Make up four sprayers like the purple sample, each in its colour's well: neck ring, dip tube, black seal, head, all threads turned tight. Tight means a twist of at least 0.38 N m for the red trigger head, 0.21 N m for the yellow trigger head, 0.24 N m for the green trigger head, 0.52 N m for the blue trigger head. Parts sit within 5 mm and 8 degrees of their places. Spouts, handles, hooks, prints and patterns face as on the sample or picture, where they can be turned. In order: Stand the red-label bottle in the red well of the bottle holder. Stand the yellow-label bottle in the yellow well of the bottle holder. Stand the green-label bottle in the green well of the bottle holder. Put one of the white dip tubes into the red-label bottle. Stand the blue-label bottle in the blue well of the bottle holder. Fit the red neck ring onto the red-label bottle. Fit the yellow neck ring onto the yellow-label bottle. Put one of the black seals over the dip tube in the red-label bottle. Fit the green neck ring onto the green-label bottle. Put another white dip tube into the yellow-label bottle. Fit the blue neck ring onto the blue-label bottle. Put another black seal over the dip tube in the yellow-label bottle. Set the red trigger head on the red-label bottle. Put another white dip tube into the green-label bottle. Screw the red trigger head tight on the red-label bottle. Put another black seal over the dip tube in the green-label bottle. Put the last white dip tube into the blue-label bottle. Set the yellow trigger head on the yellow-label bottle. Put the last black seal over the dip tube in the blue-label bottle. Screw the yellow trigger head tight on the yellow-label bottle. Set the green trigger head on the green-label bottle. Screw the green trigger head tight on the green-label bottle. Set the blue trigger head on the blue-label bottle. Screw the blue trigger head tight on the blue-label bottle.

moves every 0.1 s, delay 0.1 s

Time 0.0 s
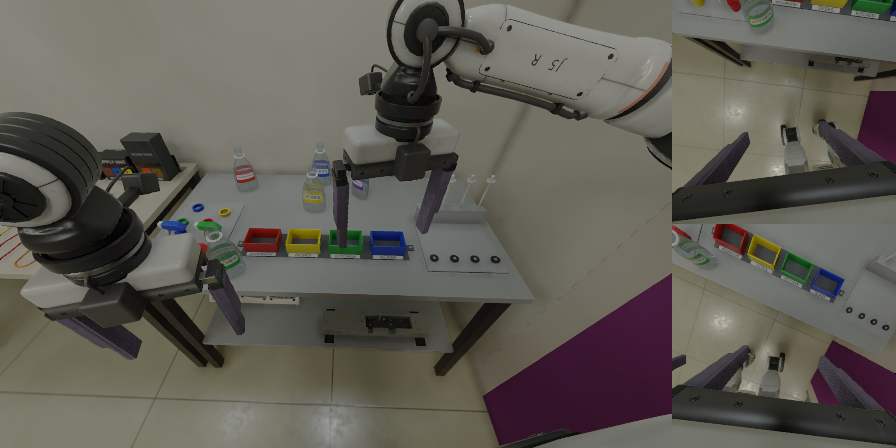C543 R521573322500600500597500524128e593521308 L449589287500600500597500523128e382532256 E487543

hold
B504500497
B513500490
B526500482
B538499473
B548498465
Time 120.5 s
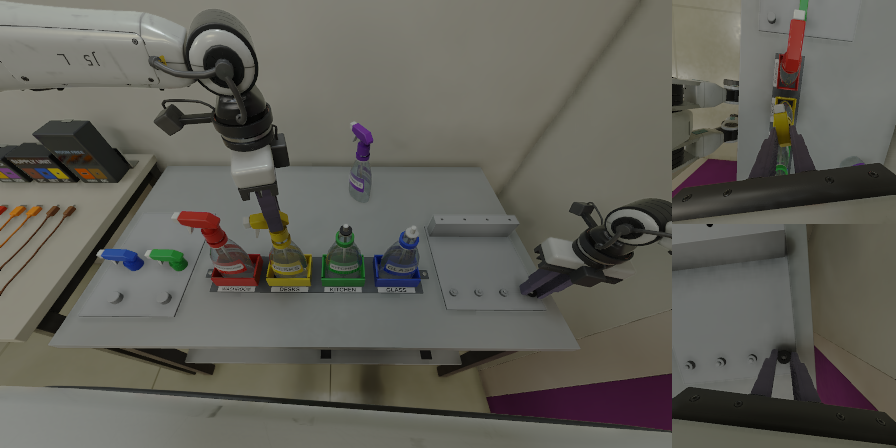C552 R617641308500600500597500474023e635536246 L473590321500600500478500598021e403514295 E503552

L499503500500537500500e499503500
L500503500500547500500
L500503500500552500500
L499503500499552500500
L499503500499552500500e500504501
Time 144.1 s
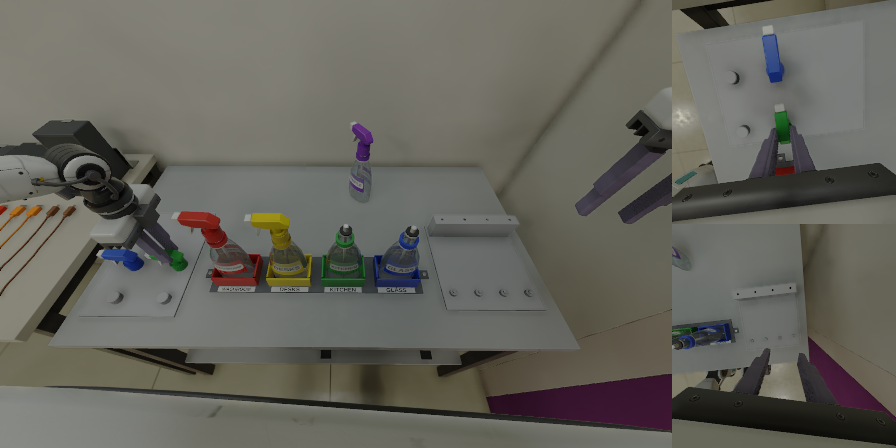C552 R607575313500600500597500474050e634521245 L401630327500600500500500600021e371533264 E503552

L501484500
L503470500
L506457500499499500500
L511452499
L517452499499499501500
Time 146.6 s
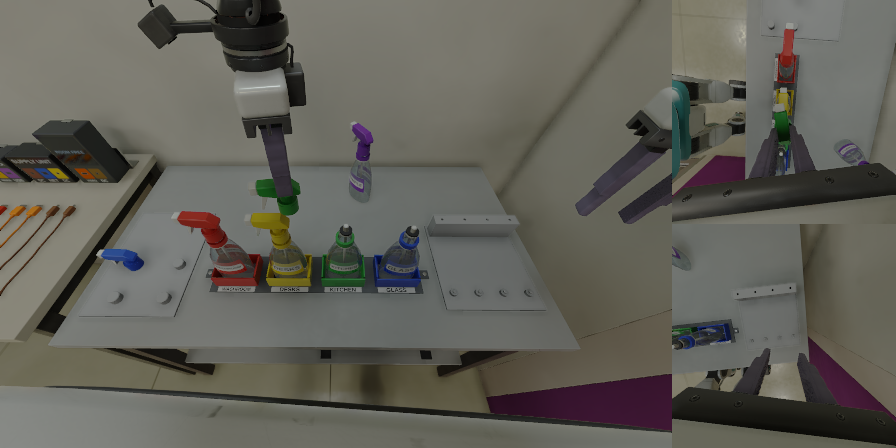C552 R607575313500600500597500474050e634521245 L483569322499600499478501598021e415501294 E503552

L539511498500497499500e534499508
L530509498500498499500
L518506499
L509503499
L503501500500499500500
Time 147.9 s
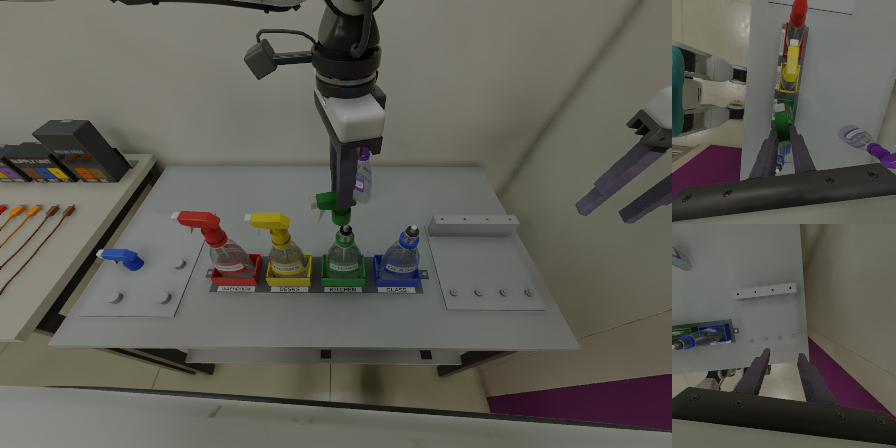C552 R607575314500600500597500474050e634521245 L503574321500600500473500596021e432501299 E503552

L506518501
L504518501501501500500
L502517501
L501515500
L500513500
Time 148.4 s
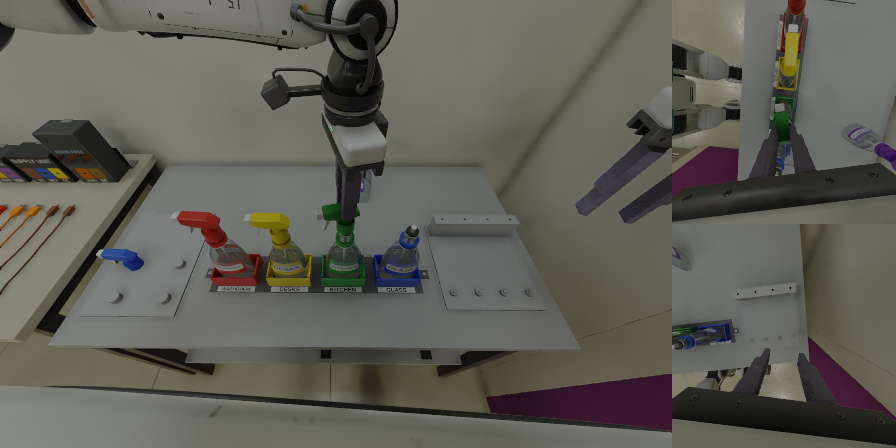C552 R607575313500600500597500474050e634521245 L506583322500600500475500597021e434505301 E503552

L500510500
L500506500
L500503500
hold
hold
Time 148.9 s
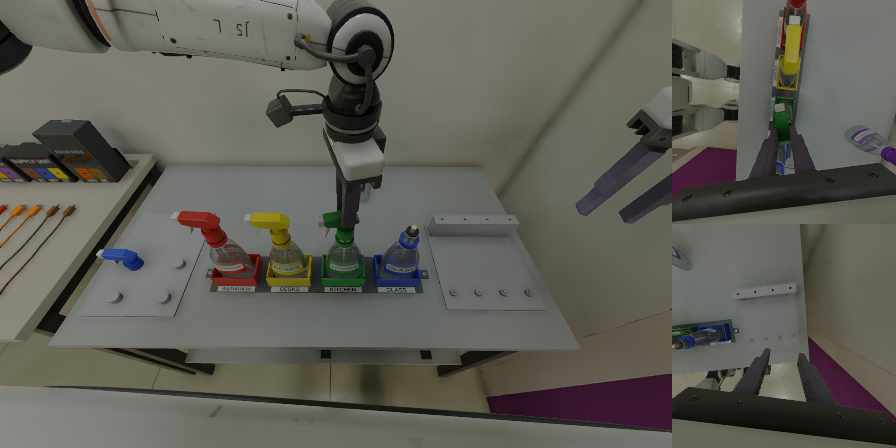C552 R607575314500600500597500474050e634521245 L506588322500600500475500597021e434507302 E503552

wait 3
L500502500500511500500
L500502500500525500500
L499502500499538500500
L499502500499549500500
L500502500500553500500e499509503
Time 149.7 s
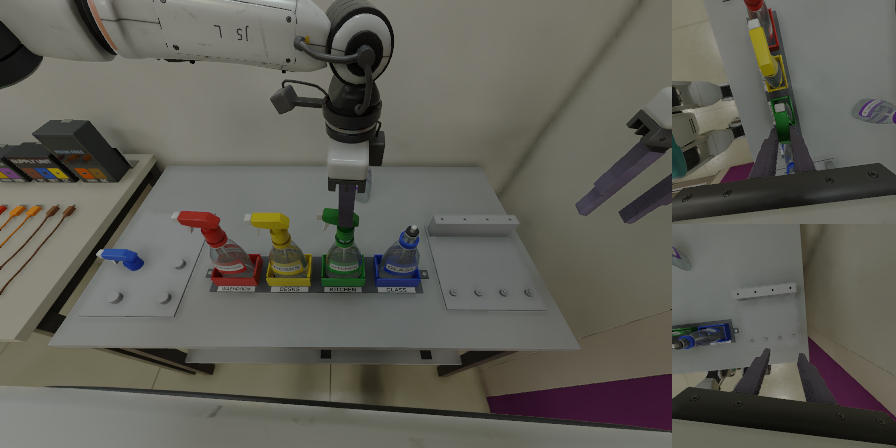C552 R607575314500600500597500474050e634521245 L506588322500600500518500598021e434509303 E503552

L500502500500554500500
L500502500499555500500
L500502500499555500500
L500502499500554500500e499507502
L500502499500554500500
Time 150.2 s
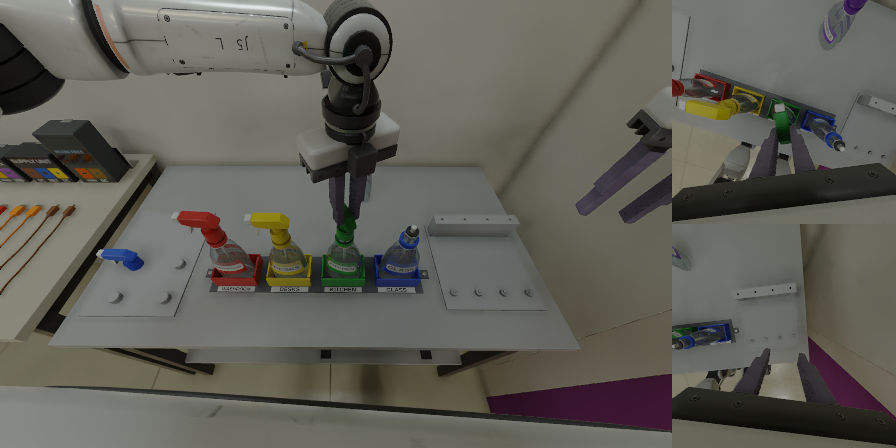C552 R607575314500600500597500474050e635521245 L506588322500600500593500536021e433515304 E503552

L500502500500554500500
L500502500500554501500
L500502500500555501500
L499502500500554500500e500505501
L499502500500547500500
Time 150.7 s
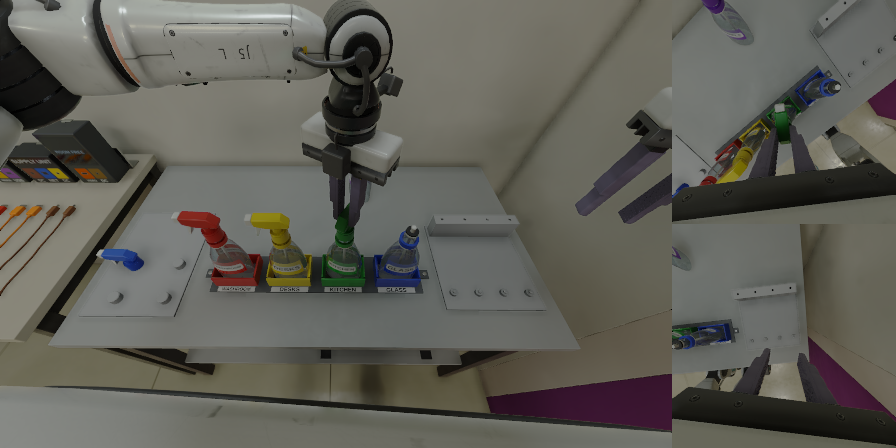C552 R607575314500600500597500474050e634521245 L506588322500600500579500439021e432519305 E503552

L500502500500539501500
L500502501500523501500
L499502501500508500500
hold
hold
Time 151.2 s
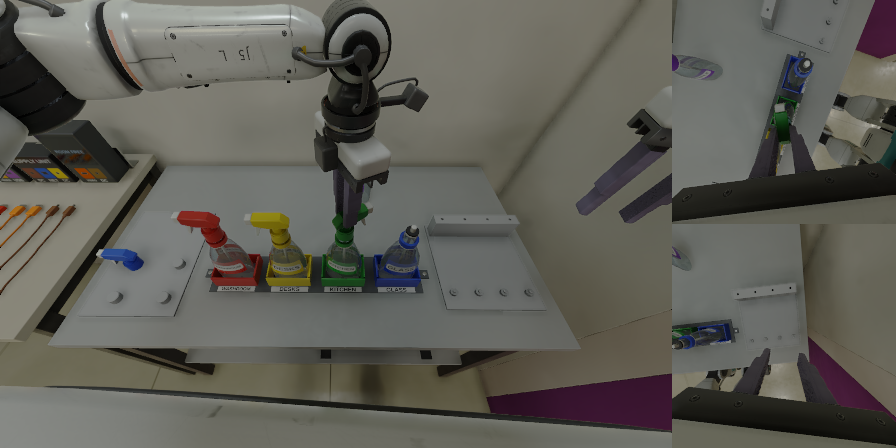C552 R607575314500600500597500474050e634521245 L506588322501600500543499410021e432520306 E503552

L500500500500500500500
hold
hold
hold
L500500500500500500519
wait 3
L500500500500500500540
L500493500500494500540
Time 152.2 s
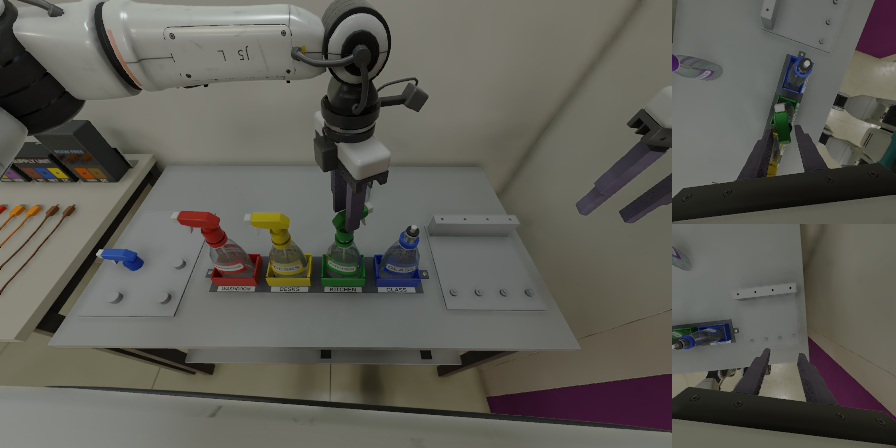C552 R607575314500600500597500474050e634521245 L506588321501600500543499410040e432520306 E503552

L500485500500486501527
L500483500501482501500
L500486500500481500500
L500492500500470500500
L500497501500456500500
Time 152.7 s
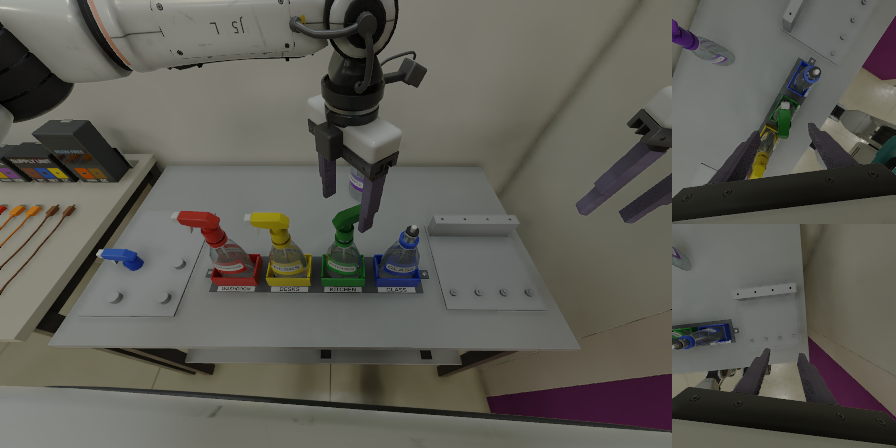C552 R607575314500600500597500474050e634521245 L506581321500600500564500423088e432516305 E503552

L500500500500450500500e501492498
L500500500500448500500
L500500500500448500500
L500500499500448500500e500490497
L500500500500447500500
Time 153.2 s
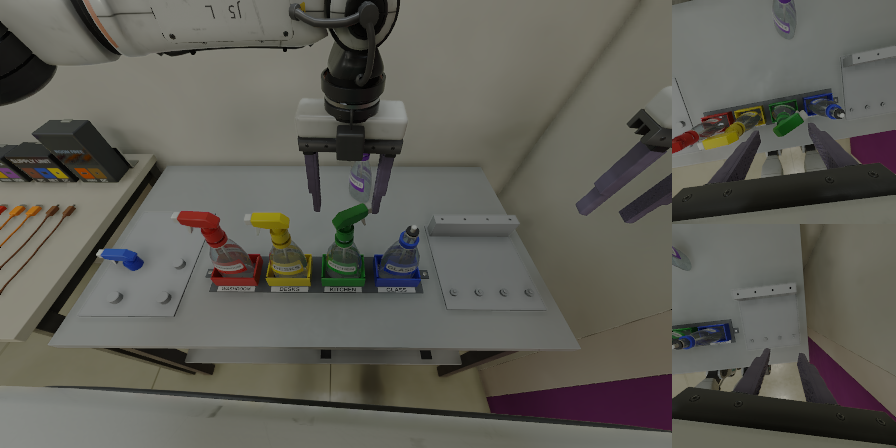C552 R607575314500600500597500474050e634521245 L506581322500600500600500505088e433512304 E503552

L500500500500447500500
L500500500500448500500
L500500500500448499500e501489496
L500500500500448499500
L500500500500448500500
